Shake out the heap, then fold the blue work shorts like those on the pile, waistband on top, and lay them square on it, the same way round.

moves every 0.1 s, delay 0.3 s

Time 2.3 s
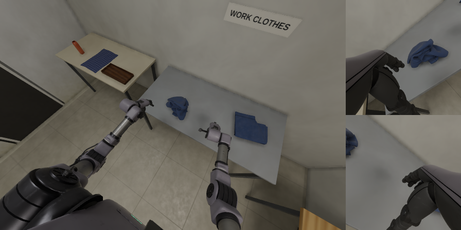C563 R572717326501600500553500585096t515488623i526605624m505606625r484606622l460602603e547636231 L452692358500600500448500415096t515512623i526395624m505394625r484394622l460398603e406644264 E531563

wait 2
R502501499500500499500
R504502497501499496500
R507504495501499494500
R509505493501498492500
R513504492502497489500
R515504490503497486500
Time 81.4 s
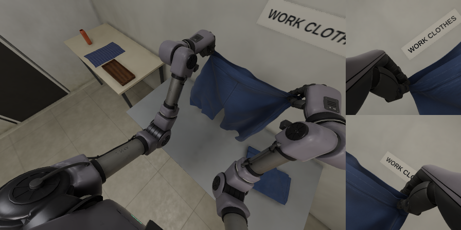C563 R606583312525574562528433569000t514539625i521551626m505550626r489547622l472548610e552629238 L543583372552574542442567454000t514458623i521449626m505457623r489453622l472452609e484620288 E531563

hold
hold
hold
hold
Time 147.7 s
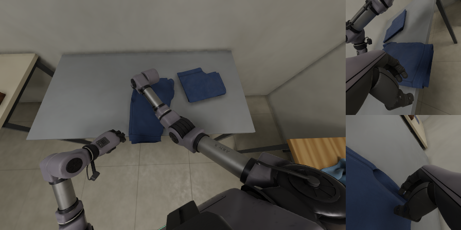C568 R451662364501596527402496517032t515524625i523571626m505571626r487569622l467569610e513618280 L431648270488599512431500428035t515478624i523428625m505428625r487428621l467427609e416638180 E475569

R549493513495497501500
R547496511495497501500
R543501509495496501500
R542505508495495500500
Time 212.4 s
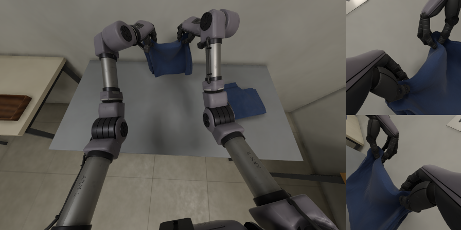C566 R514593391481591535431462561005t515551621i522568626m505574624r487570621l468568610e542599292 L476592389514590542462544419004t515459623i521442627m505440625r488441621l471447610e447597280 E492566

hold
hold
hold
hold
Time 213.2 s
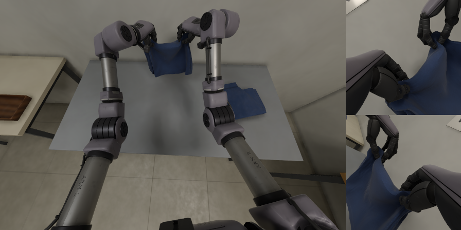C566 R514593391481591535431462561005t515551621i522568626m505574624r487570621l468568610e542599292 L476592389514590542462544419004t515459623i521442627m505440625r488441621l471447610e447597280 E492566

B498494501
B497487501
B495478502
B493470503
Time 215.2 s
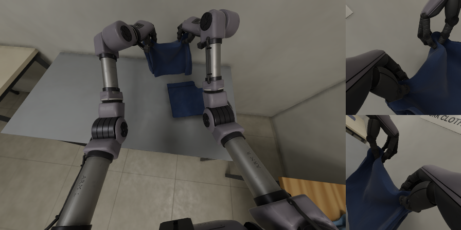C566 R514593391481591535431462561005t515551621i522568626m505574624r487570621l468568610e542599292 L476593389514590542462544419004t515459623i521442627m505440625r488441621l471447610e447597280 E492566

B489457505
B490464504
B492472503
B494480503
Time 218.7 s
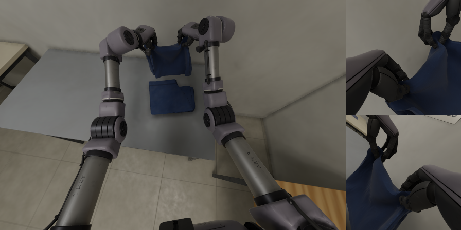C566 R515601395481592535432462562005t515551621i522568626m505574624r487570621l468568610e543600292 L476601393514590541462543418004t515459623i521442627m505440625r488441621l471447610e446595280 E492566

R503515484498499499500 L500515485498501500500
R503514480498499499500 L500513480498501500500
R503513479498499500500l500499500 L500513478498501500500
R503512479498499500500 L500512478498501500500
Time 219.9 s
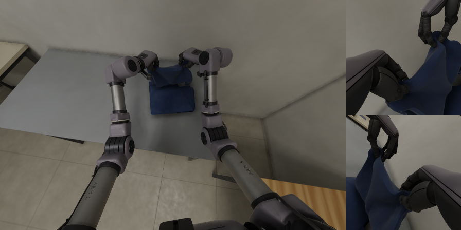C566 R517619374481594528430466563004t515551621i522568626m505574624r487570621l468567610e544623278 L477619373516593534459538417004t515459623i521442627m505440625r488441621l471447610e448621266 E492566

R501509486 L500510486
R501507490499499500500 L500507490499501500500
R501505493 L500505493
R501502496 L500502496
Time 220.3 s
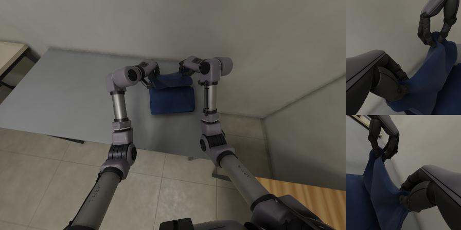C566 R517624366481595526429468563004t515552621i522568626m505574624r487570621l468567610e544629272 L478624365516593532458536417004t515459623i521442627m505440625r488441621l471447610e449627260 E492566

R501501499
hold
hold
hold
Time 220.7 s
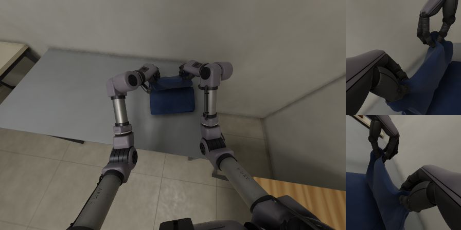C566 R518626363480595525428468562004t515552621i522568626m505574624r487570621l468567610e544630270 L478626362517593532458536417004t515459623i521442627m505440625r488441621l471447610e449629259 E492566

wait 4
R501502497499500500500 L499502497499500500500
R501505492 L500505492
R501509487498500499500 L500509487498500501500
R502513484498499499500 L501513484498501501500
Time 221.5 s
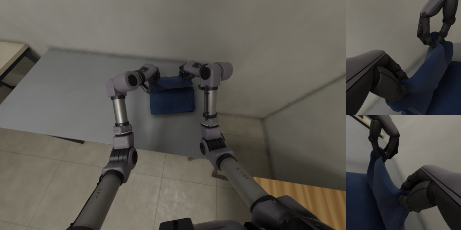C566 R518626363480595525428468562004t515552621i522568626m505574624r487570621l468567610e544630270 L478626362517593531458535417004t515459623i521441627m505440625r488441621l471447610e449629258 E492566

R502514484498499500500 L501514483498501500500
R502515483498499500500 L501515483498501500500
R501515483498499499500 L500515484497501500500
R501516484497500499500 L500516484
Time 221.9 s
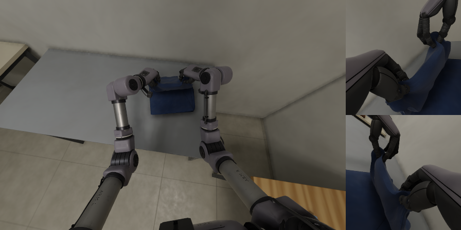C566 R518630358480595523428470562004t515552621i522568626m505574624r487570621l468567610e544635265 L478630356517594529457533416004t515459623i521441627m505440625r488441621l471447610e450634253 E492566

R501517485 L500516484498500500500
R502518485498499500500 L501518484498501500500
R502518485 L501519485
R502518486499499500500 L501518486499501500500
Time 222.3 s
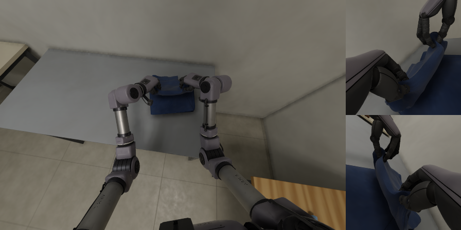C566 R518637350481596519427473563004t515552621i522568626m505574624r487570621l468567610e544639258 L479637349517595526456531416004t515459623i521441627m505440625r488441621l471447610e451639247 E492566

R502519487 L500518487
R502518488499499499500 L500518488499501500500
R501515490 L500515490
R500510494 L500511493
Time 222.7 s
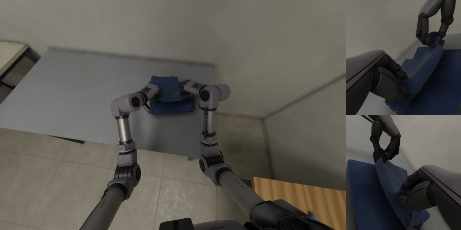C566 R519645344480596518427474563004t515552621i522568626m505574624r487569621l468567610e545643251 L479645342517595524455530416004t515459623i521441627m505440625r488441621l471447610e452643240 E492566

R500506497r500498500
L500502499499500500500
hold
Rr500497500
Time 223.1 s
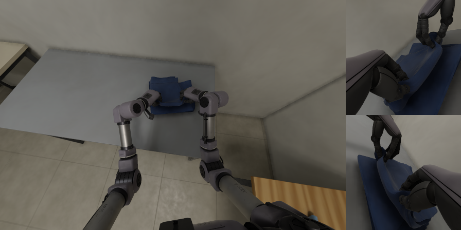C566 R519651340481597517426474562004t515552621i522569626m505574624r487569621l468567610e545645247 L479651339518596524455529416004t515459623i521441627m505440625r488441621l471447610e452645236 E492566

hold
hold
Rr500497499
hold
Rr500497499
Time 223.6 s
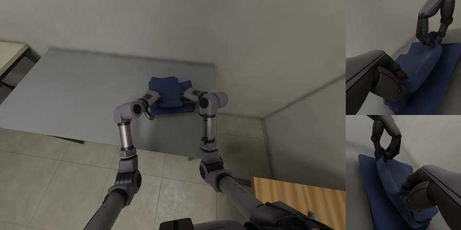C566 R519651340481597517426475562004t515552621i522569626m505573624r487568621l468567610e545645247 L479651339518596523455529416004t515459623i521441627m505440625r488441621l471447610e452645236 E492566

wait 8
R502501499 L501501497
R503503497 L501502495
R503505495500501500500 L502503493
R503506495 L502504491
R502506496 L502506491
R502506496 L502506492
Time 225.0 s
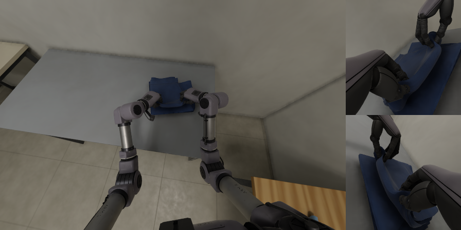C566 R520652339481597517426474562004t515552621i522569626m505573624r487568621l468567610e545646245 L480652337518596523455529416004t515459623i521441627m505440625r488441620l471447610e453645234 E492566

R502506497 L501507492
R502507497 L501508492
R501507497 L501507493i498525490
R501505498 L500506494r500501500
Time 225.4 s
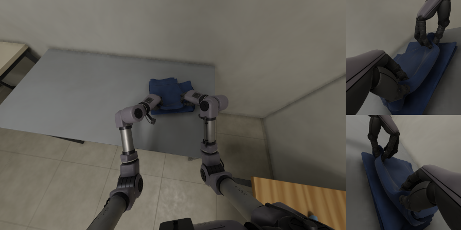C566 R521654338481597517427474563004t515552621i522569626m505573624r487568621l468567610e546647243 L481654334518596523455529416004t515459623i521441627m505440624r488442620l471447610e454647230 E492566

R501503499
Lt503472487
Ll500501499
Lr500502500
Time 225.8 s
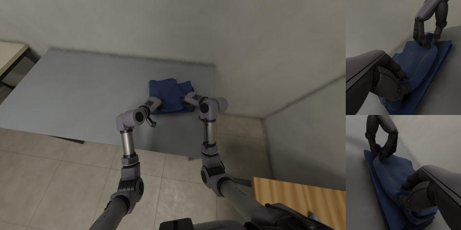C566 R521657337481597517427474563004t515552621i522569626m505573624r487568621l468567610e546647242 L481656331518596523455529416004t516460623i521441628m505440624r488442620l471447610e455648227 E492566

R500500499499501500500t503520490i498480494r500498500 Lt503473487r500501500
R500497499t501503499i499491498m500503501r499506501l498507501 L500499499t501488495i499511496m500496500r499492502l498490502
R501494499t499469506i501513501m500516502r498520502l496520499 L500496499t499519502i502484500m500483502r498479503l494471502
R501494500t500449504i503528499m500522501r498526500l495525497 L500495499t499541501i503466498m500469502r497466501l493467500
R500496500t501447502i503532499m500521500r498522500 L500495500t500546500i503467498l493468496
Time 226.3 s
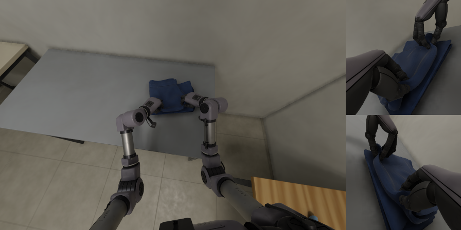C566 R521657337481597517427475564004t515552621i522569626m505574624r487568621l468567610e546647242 L481656331518596523455529416004t516459624i521441628m505440624r488442621l471448609e455648227 E492566

R499497500t500464497i502521498r499514499l498510497 L499496500t500532498i503474497m500481499l496483496
R499497499t500485497i501507499l499503499 L500497499t500512498i501490498m500490498r499492499l498490497
R500498499t499496499m500502500l500502500 L500498499t500502500i500497500m500494499
R501498499i500499500 L500498499
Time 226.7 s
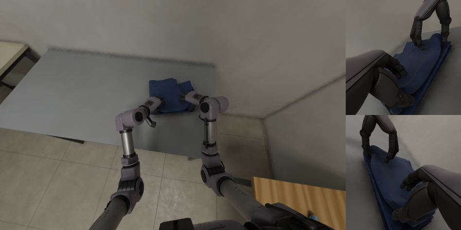C566 R521655337481597517427475564079t515503626i525597626m505596626r485595622l462592608e546647242 L481654331518596523455529416073t515498625i525409626m505411627r485409623l463411609e455648228 E492566

R500497499l500502499 L500498499i500501500
R500497499l499502499 L500498499t500499500
R500498499 L500498499
R500498499l500501500 L501497499
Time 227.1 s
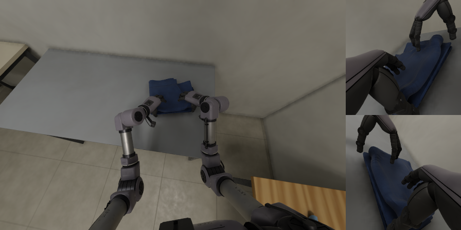C566 R521653336481597517427475564090t515494624i525599625m505599626r485599622l462595607e546647243 L481653331518596523455529416086t515504624i525403626m505403625r485404622l462405607e455648228 E492566

R500498499 L501497499
R500498499 L500498499
R500499499 L500499499
hold
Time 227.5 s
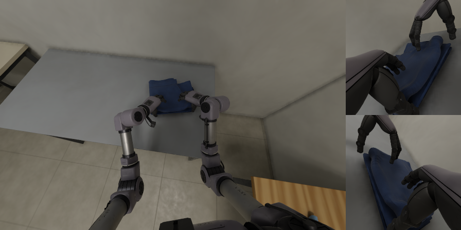C566 R521652336481597517427475564090t515494624i525599625m505599626r485599622l461597606e545647243 L481652330518596523455528415084t515503624i525404625m505403625r485404622l462405607e455648228 E492566

hold
hold
R500492500t500497500i500504500m500504500r500504500l499503498 L499492500t500503500i500497500m500497500r500497500l499498499
R501482499t500493499i501507499m500507500r499507500l499505497 L498482499t500506500i501494500m500493500r499493500l499495498
R504474499l499505497 L496473498t500509499i501491499m500491500r499492500l499493497
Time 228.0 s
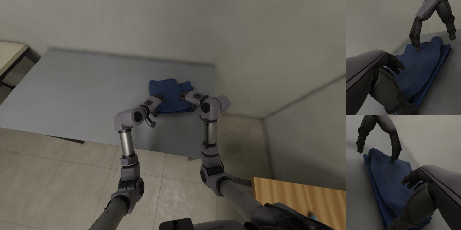C566 R521652336481597517427475564090t515494624i525599625m505599626r485599622l461597606e545647242 L481652330518596523455528415084t515503624i525404625m505403625r485404622l462405607e455648228 E492566

R507470498 L494469497r499493499
R510472498501499502500 L491472495501502499500
R513479498501498505500r500501500 L488479493502504497500
R518483496501497506500 L483483491502504496500
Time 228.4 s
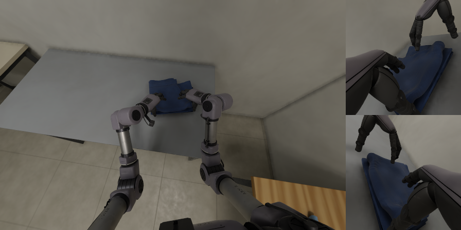C566 R522644335481597517427475564096t515488623i526606624m505606626r484605622l461598605e546645247 L480643329518596523455529416096t515510624i526396625m505396626r484396622l461400604e453646232 E492566

R523485495501497506500 L478486490503504495500
R528486495501497507500 L473487489503504495500
R532488494501497508500 L468488487503504495500
R538490493501497507500 L463489486503504495500
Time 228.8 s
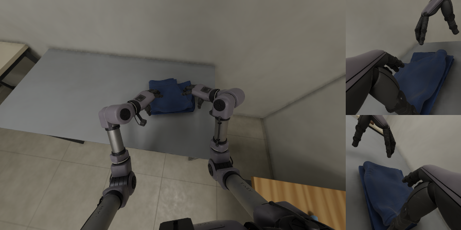C566 R529634334474595518427469561096t515487623i526606624m505606626r484607622l461599605e564645249 L474634326523594525452533419096t515512623i526394624m505394625r484394621l461400604e440645233 E492566

R542492492500497507500 L459492484503504495500
R545494491500497507500 L455495483503504496500
R545496492501498507500 L456497483502504496500
R538498494501499506500 L463499486502503496500
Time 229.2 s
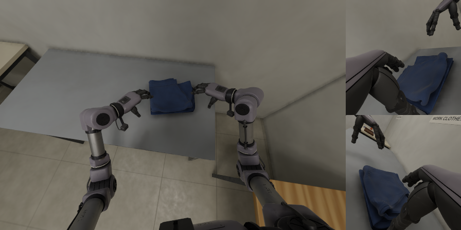C566 R543629331465592518428461557096t515487623i526606624m505606626r484607622l461599605e602636243 L460628320531591528450541424096t515512623i526394624m505394625r484394621l461400604e416642226 E492566

R528499496500499504500 L472500490
R515500498 L484501495501501499500
R505500500500500501500
hold
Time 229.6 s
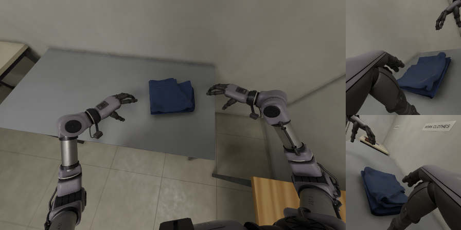C566 R560627328456588518430454554096t515487623i526606624m505606626r484607622l461599605e631610234 L443626314538588530449547428096t515512623i526394624m505394625r484394621l461400604e397634215 E492566

hold
hold
hold
hold
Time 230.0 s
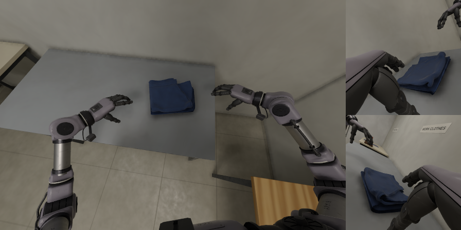C566 R562627327455588517430453554096t515487623i526606624m505606626r484607622l461599605e633608233 L440627313539587530448547429096t515512623i526394624m505394625r484394621l461400604e396633214 E492566

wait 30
R494501501499501499500 L505500501499499501500
R487501501499502498500 L511500503498498502500
R480500502498503497500 L517501506497497503500
R477501503497505496500 L521502507495497503500
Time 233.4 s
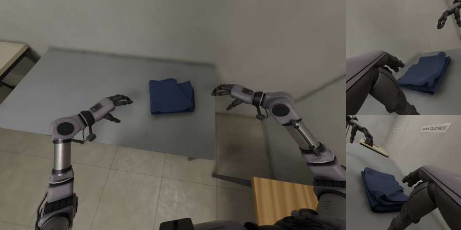C566 R562627327455588517430454555096t515487623i526606624m505606626r484607622l461601604e632610234 L440627313539587530448547428096t515512623i526394624m505394625r484394621l461400604e397634215 E492566

R473503503496506495500 L525503508495496503500
R470505503496506494500 L526505508494495504500
R472507502496506494500 L524507507494495505500
R473508502495507494500 L523509507494495505500
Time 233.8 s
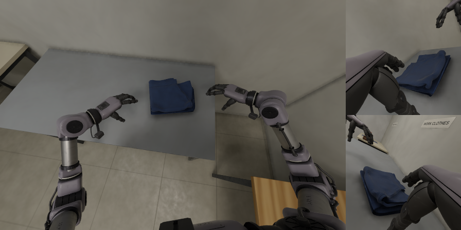C566 R554628328460590516431459560096t515487623i526606624m505606626r484607622l461601604e615628238 L448628315534591526450541424096t515512623i526394624m505394625r484394621l461400604e407638222 E492566

R476509501495507494500 L522510506494495504500
R478511501495506493500 L520512505494495504500
R480513500495506493500 L518513504494495505500
R483513500495506494500 L515514504494495505500
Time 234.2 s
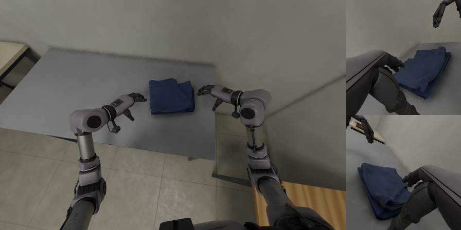C566 R542631329469594513435469570096t515488623i526606624m505606626r484607622l461601604e583644245 L459631318526595520454530417096t515512623i526394624m505394625r484394621l461400604e422643229 E492566

R485514500495507494500 L514515503494495504500
R487516499496506493500 L512516502494495504500
R489517498496505494500 L509517501495495504500
R492519498497504495500 L507519500496496503500
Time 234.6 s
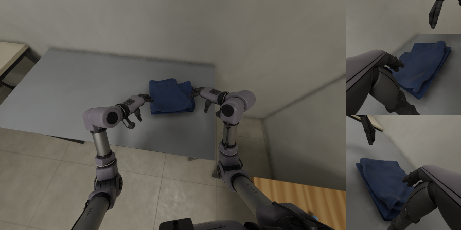C566 R534637329479597508440481578096t515488623i526606624m505606626r484607622l461601604e556647246 L466638320518598513459519411096t515512623i526394624m505394625r484394621l461400604e437645232 E492566

R495523497 L506522499
R497528496499501499500 L504525498
R500526494 L501524496
R503522494 L499520496
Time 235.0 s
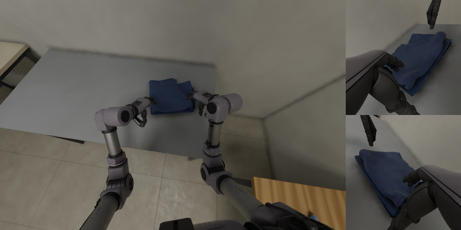C566 R530645328486599504445489583096t515488623i526606624m505606626r484607622l461601604e543647242 L469646320512599507464511407096t515512623i526394624m505394625r484394621l461400604e445647230 E492566

R504515495 L498514496
R504511496 L498510496
R503506497 L499506498
hold
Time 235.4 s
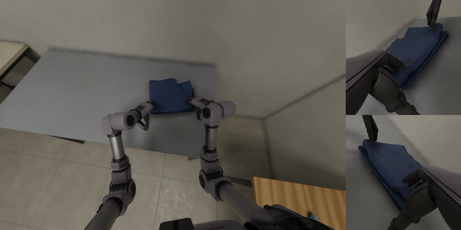C566 R530655326487599503445490583096t515488623i526606624m505606626r484607622l461601604e545649236 L470655319512599507464511407096t515512623i526394624m505394625r484394621l461400604e446649224 E492566

R500500500
hold
hold
hold
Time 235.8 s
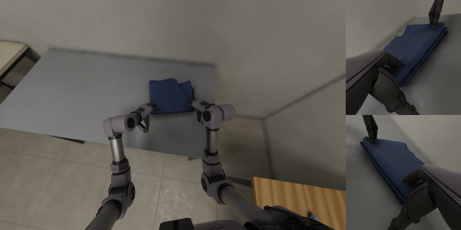C566 R531657325487599504445490583096t515488623i526606624m505606625r484607622l461601604e546650234 L469657318512599507464511407096t515512623i526394624m505393625r484393621l461400604e445650223 E492566

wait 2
Lm500501500
hold
R500495500 L500496499
R500488499 L500490499
R501480499 L499481500
R502473499 L499474499
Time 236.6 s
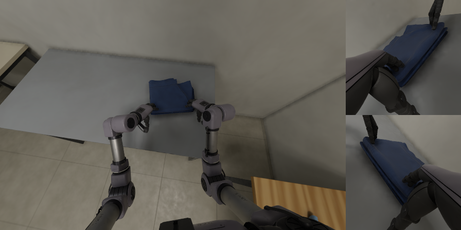C566 R531656325487599503445490583096t515488623i526606624m505606625r484607622l461601604e546649234 L469656318512599507464511407096t515512623i526394624m505393625r484393621l461400604e445649223 E492566

R505470499501499501500 L496471498
R509470499502498502500 L493471497501501500500
R513473498503496503500 L489472496503503498500
R516475498504493505500 L487475494506505495500
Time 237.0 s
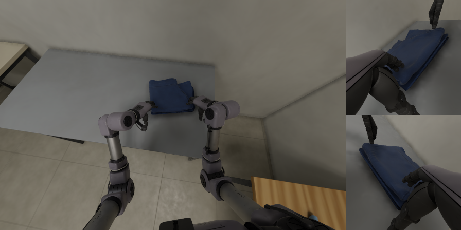C566 R532646324486599504445489583096t515488623i526606624m505606626r484607622l461601604e546648239 L469646317512599507464511407096t515512623i526394624m505394625r484393621l461400604e443648228 E492566

R518477498505492507500 L485478493507507494500
R520479497506492508500 L484479493507507494500
R523480497506492508500 L480480493507506494500
R524482498505492508500 L478481492508506494500
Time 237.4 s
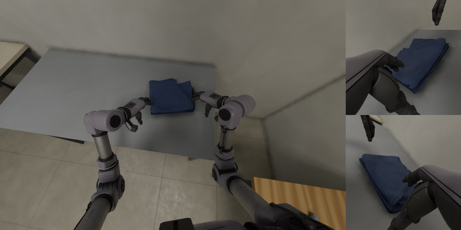C566 R538635324479597509439480577096t515488623i526606624m505606626r484607622l461601604e568647244 L463635315518597513459520411096t515512623i526394624m505394625r484393621l461400604e430645229 E492566

R526485498505492508500 L476484492508506495500
R529487498506492509500 L473486492507506495500
R530490498505492508500 L473489491507506494500
R530492499505493508500 L473492492507506495500
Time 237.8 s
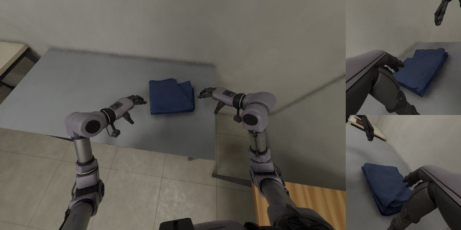C566 R548626323468594514433467566096t515488623i526606624m505606626r484607622l461601604e609633239 L454626312528593523453534419096t515512623i526394624m505394625r484393621l461400604e410639223 E492566

R525495500504495507500 L476495494505505496500
R520497501503497504500 L482497496504503497500
R512499501502498502500 L490499497
L496500499
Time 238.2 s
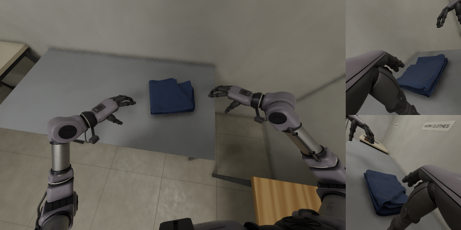C566 R560622322457589517430455556096t515488623i526606624m505606626r484607622l461601604e638597231 L443622309537589528449545427096t515512623i526394624m505394625r484393621l461400604e394631214 E492566

L499501500500500500500
hold
hold
hold
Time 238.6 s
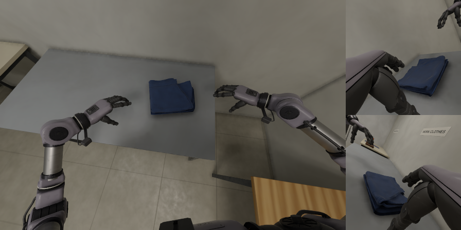C566 R563622322455588517430453554096t515488623i526606624m505606626r484607622l461601604e642588231 L441622308538588530448547428096t515512623i526394624m505394625r484393621l461400604e391629211 E492566

hold
hold
hold
hold
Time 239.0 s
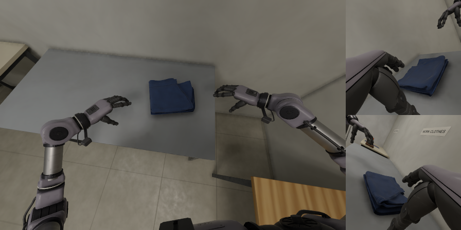C566 R563622322455588517430453554096t515488623i526606624m505606626r484607622l461601604e642588231 L441622308538588530448547428096t515512623i526394624m505394625r484393621l461400604e391629211 E492566

hold
hold
hold
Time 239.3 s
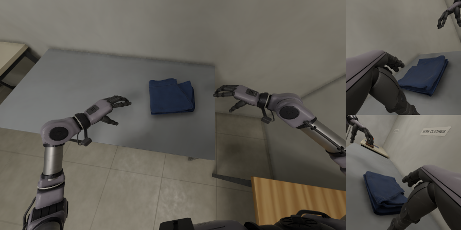C566 R563622322455588517430453554096t515488623i526606624m505606626r484607622l461601604e642588231 L441622308538588529448547428096t515512623i526394624m505394625r484393621l461400604e391629211 E492566

hold
hold
hold
hold
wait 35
done
